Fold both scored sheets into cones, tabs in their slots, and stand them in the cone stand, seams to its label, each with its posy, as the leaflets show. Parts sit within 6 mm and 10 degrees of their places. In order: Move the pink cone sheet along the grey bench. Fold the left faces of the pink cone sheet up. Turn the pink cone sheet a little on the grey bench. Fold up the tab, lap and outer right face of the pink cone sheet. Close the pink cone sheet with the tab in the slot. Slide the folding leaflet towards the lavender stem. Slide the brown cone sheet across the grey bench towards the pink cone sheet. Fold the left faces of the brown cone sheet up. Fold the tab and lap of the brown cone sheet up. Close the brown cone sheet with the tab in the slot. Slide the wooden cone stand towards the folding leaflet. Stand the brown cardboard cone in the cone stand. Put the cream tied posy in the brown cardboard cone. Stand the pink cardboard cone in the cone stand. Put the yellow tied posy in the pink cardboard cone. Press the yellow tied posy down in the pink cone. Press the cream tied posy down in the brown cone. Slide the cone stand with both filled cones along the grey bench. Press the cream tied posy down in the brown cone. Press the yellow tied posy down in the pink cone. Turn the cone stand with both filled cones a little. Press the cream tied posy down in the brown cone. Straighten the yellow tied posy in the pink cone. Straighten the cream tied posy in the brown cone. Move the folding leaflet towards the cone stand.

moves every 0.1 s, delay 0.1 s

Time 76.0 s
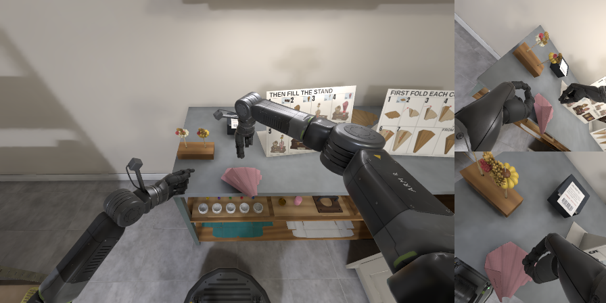C547 R515630366504584446494554584000t514539623i523547625m506549624r490541560l478541555e568567314 L474621331593524527536444425000t533422594i528390621m505460564r490462559l478462554e399620235 E500547

hold
L501499498
L501499498
Ri500502500
Rt501504499
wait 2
L501498499e495497502
Le488492505
Le483488507
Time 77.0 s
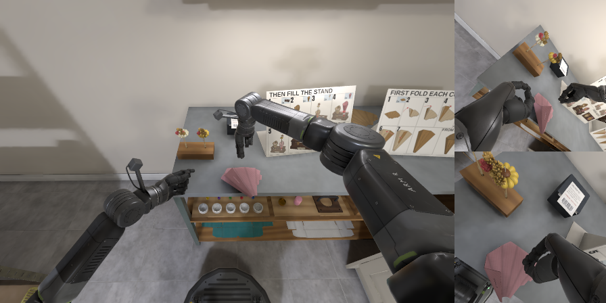C547 R515630366504584446494554584000t514539623i523547624m506549624r490541560l478541555e568567314 L474621331593524527536444425000t533422594i528390621m505460564r490462559l478462554e397619236 E500547

R499500500500497500500i501503500 L505502498500497500500e494496504
R494504503500490500500t501503499 L517507496500491500500
R490508505500484500500 L529511494500485500500
R489510505501482500500 L533512493500482500500
R489510505501481500500 L534513493500481500500
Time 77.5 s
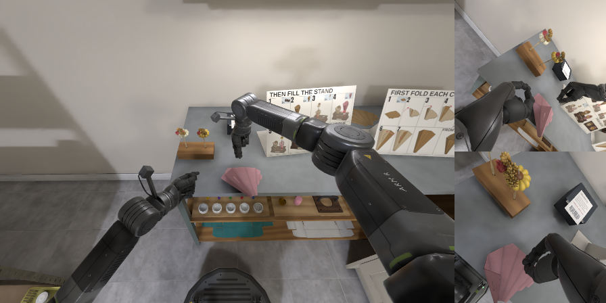C547 R512633368514584447479554581000t514539623i523547625m506549624r490541560l478541555e561568314 L483625330587524543548444433000t533422594i528390621m505460564r490462559l478462554e412627231 E500547

R489510505500481500500 L534513494500480500500e570518476
R487510506500481500500 L534513495500480500500e560510483
R487510506500482500500 L532512495500481500500e550505489
R487514501501484500500 L530516496500484501500e537503497
R485523490 L526524501e521502504
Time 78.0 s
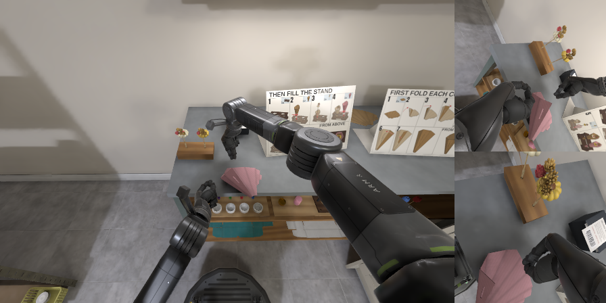C547 R506639371529584454454554570000t514539623i523547625m506549624r490541560l478541555e546571313 L498633329569524568567444452000t533422594i528390621m505460564r490462559l478462554e440632223 E500547

R487530483501497500500 L520529507501497500500e511501507
R493529487 L516528510e509501508
R499523494 L512521509500500500500e508501507
R500517498 L508511507
R500512498 L505504505
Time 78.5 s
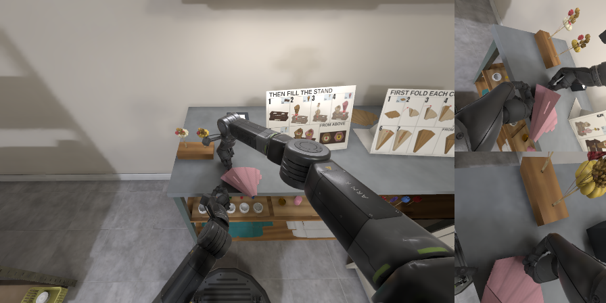C547 R503652367531584455452554569000t514539623i523547625m506549624r490541560l478541555e544577311 L506644333567524570569444453000t533422594i528390621m505460564r490462559l478462554e445633226 E500547

R500504499500500500500 L505501504
Ri501504501 L506501506
Ri501504501 L507500509
R501502499 L507498511
L508494510e505500514
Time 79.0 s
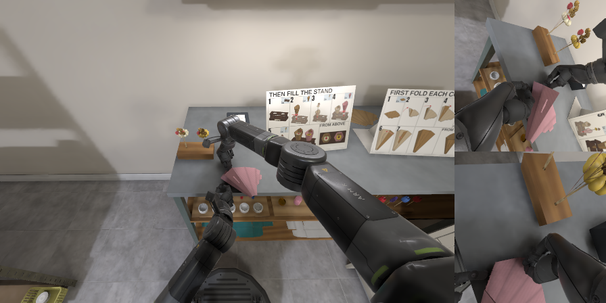C547 R503653367531584456452554569000t514538623i522545624m506548624r490541560l478541555e543578311 L509645337567524570569444453000t533422594i528390621m505460564r490462559l478462554e448633230 E500547

L509491509e500501519
Ri502505501 L511490510i501501500e499500522
Ri502505501 L511493511e502500521
Ri502505501 L514494512i501501501e502499524
Rt501503499 L514496512i500501501e501498525
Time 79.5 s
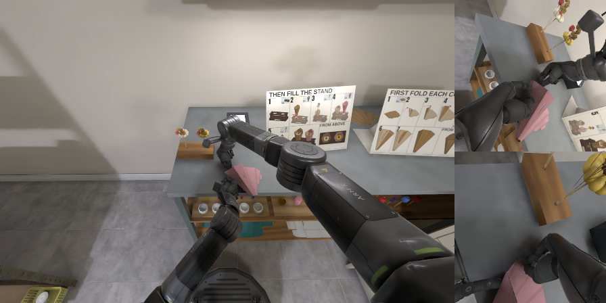C547 R503653367531584456452554569000t514538623i523545624m506548623r490541560l478541555e543578311 L514641342567524570569444454000t533422594i529390621m505460564r490462559l478462554e449633240 E500547

L513498511e501497523
L510500509e500498518
Ri502506501 L507500506e498499514
Ri502506501 L504500504e497499510
Ri502506501 Le498499505
